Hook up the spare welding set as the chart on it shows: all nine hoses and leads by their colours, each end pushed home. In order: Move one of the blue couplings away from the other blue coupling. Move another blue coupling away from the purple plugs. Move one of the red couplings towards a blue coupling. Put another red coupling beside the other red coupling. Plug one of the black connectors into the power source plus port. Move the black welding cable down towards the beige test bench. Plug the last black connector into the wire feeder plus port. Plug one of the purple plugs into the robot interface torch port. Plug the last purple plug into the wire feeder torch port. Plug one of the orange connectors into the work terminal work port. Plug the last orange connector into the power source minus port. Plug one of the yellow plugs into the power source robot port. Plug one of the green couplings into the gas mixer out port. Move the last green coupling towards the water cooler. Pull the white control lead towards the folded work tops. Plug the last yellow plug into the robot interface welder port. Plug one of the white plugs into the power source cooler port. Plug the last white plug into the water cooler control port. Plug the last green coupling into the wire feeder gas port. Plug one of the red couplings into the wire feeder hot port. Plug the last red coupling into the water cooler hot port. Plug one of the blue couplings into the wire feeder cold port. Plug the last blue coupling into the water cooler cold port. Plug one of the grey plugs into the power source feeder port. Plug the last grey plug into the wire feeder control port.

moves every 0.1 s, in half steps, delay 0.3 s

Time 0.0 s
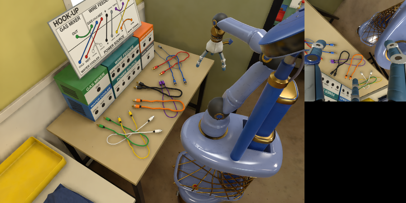C550 R580702490500600500475500403142t500418647i571541647m429541647e617637417

hold
B500498498
B499492494
B497484488
B496476481
B495470476
B494465472
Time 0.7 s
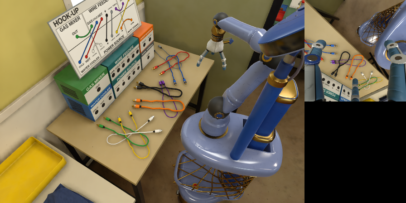C550 R581702491500600500474500403142t500418647i571541647m429541647e617637419

B493460468
B492457466
B491455464
B492455464
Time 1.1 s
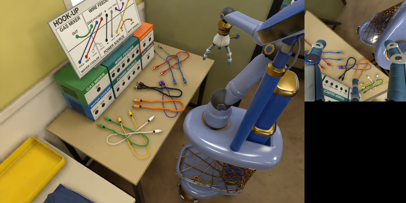C550 R594702506500600500466500406142t500418647i571541647m429541647e623637429

B492456466
B493459468
B494464471
B495469475
